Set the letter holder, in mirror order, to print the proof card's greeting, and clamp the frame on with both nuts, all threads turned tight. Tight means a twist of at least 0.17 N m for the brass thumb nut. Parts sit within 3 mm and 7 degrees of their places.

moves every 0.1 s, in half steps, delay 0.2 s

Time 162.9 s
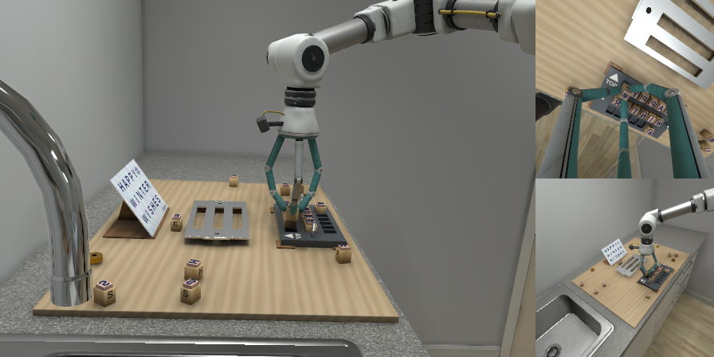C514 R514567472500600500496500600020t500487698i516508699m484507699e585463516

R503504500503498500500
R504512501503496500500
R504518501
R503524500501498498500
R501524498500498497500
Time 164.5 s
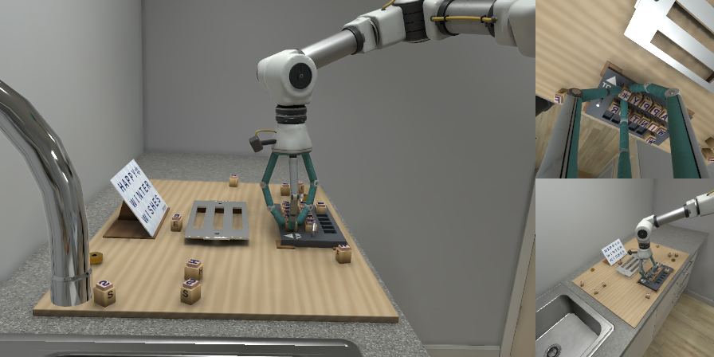C514 R513574473506600501494499600020t500487698i516508699m484508699e580467514

Rt500499500i501501500m499501500
Rt500498500i501501500m499501500
Rt500497500i502501500m499501500
Rm499501500
Rt500498500i501501500
Rt500497501i500501500
Rt500496501m500501500
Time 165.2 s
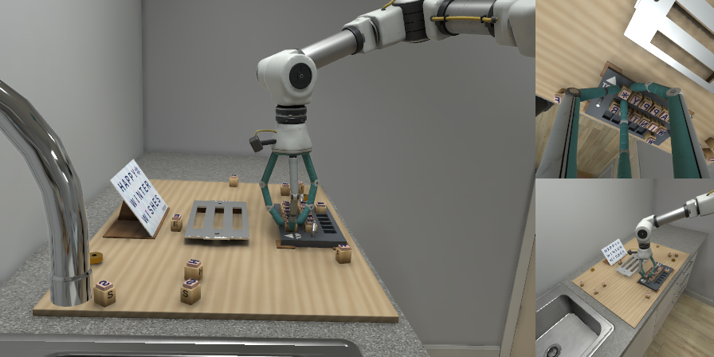C514 R513574472506600501494499600027t500483698i519509699m481509699e579467514

hold
Ri500501500m500501500
R503494500
R503488500
R504482498t500497500i503501500m498502500
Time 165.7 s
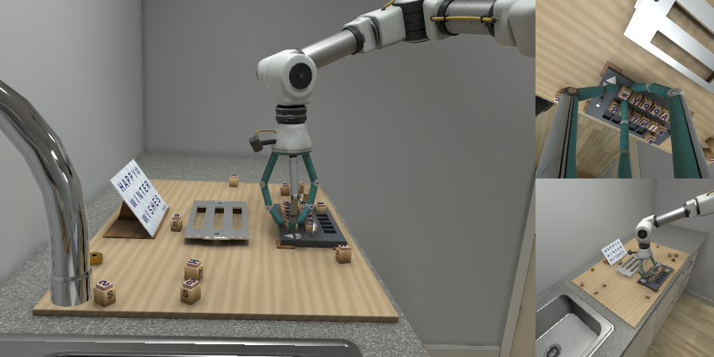C514 R513574472506600501494499600030t500479699i519511699m481510699e580467514

R502472497
R503464500i502501500
R503460502
R505460511
R508468526500498500500t500499500
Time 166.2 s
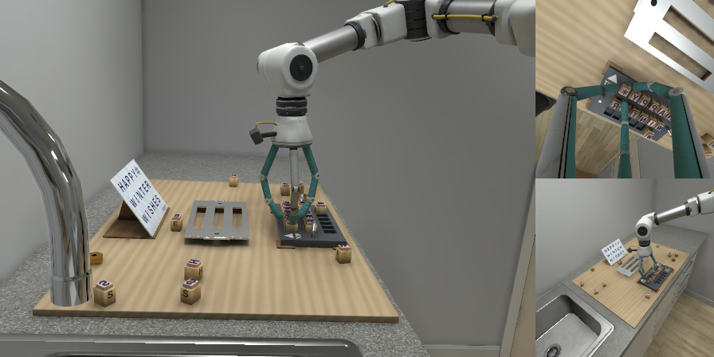C514 R513569473506600501494499600036t500476699i521512699m479512699e581466515

R510478547
R512486575499496502500
R516492601500496503500e546476511
R518496622500494503500
R521496634500494503500
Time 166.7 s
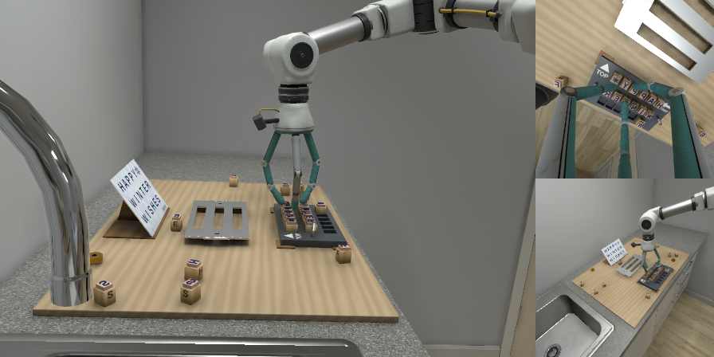C514 R514565482506600501492499600037t500475699i521512699m479512699e586462516

R522496640499494504500
R523496642499494504500
R523496642499492504500
R521496644500492503500e530506507
R520496643500494503500
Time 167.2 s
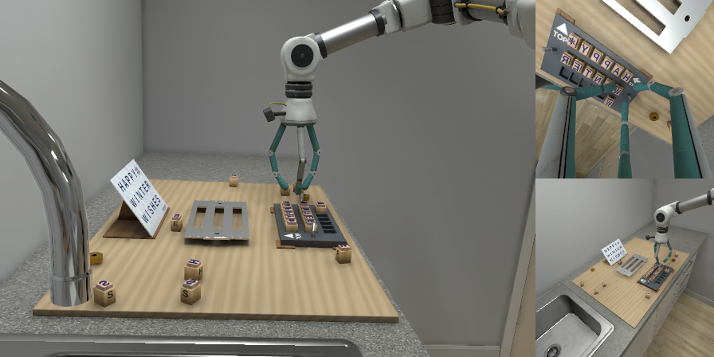C514 R518565510504600500488500599037t500475699i521512699m479512699e597456518

R521498641500494503500
R521500638500494503500
R520500633502494504500
R519508617502494504500
R516514598
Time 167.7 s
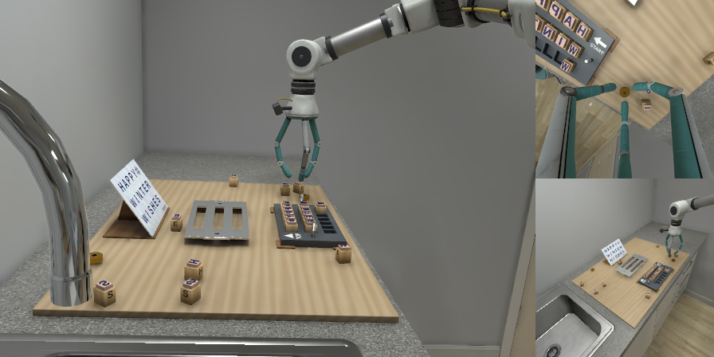C514 R522565540502600500483501599037t500475699i521512699m479512699e602457520

R511518570500496503500
R507516545
R504510522
hold
hold
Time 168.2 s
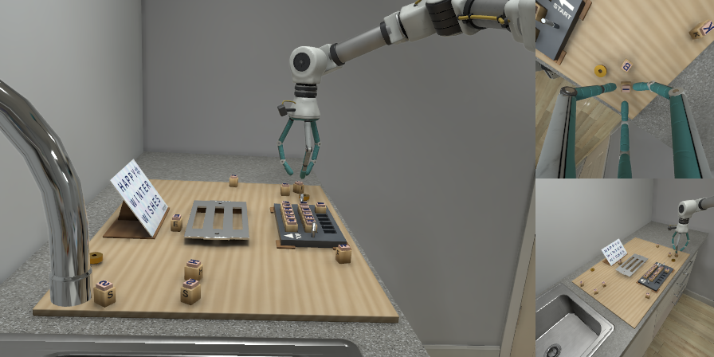C514 R524569558500600500481500598037t500475699i521512699m479512699e600462520

hold
hold
hold
R501496496
R499498494
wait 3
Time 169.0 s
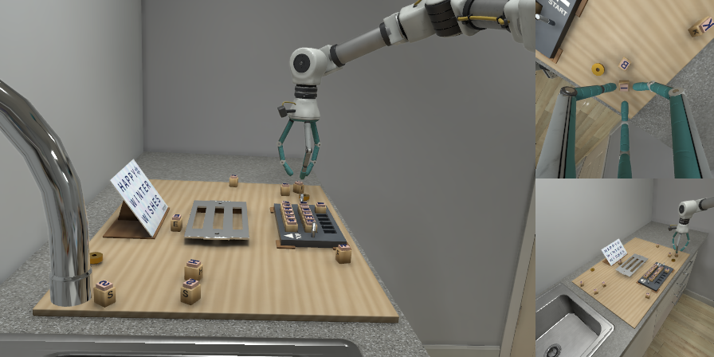C514 R524569558500600500481500598037t500475699i521512699m479512699e600462520

hold
R502502497
R504510495
R504520495
R504526495
R502526497
R502524497t500501500i498499500m502499500
